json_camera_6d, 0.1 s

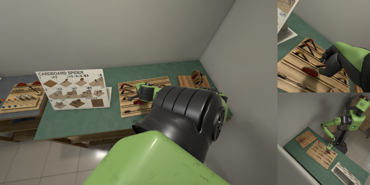R 7 14 715, 1 50 87, -16 -85 50, 20, tips 15 29 124, 24 64 125, 6 64 125, -10 40 66. Base. Head -52 58. Camera 769, 0 -53 -85
{"arm": {"position": [0.007, 0.014, 0.715], "rotation": [-0.987, 0.143, -0.073, -0.160, -0.853, 0.496], "gripper": 0.020, "thumb": [0.015, 0.029, 0.124], "index": [0.024, 0.064, 0.125], "middle": [0.006, 0.064, 0.125], "ring": [-0.010, 0.040, 0.066]}, "base": [0.000, 0.000, 0.000], "head": [-0.907, 1.011]}

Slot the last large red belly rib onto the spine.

{"arm": {"position": [0.007, 0.021, 0.726], "rotation": [-0.987, 0.143, -0.073, -0.160, -0.853, 0.496], "gripper": 0.020, "thumb": [0.015, 0.029, 0.124], "index": [0.024, 0.064, 0.125], "middle": [0.006, 0.064, 0.125], "ring": [-0.010, 0.041, 0.065]}, "base": [0.000, 0.000, 0.000], "head": [-0.906, 1.012]}
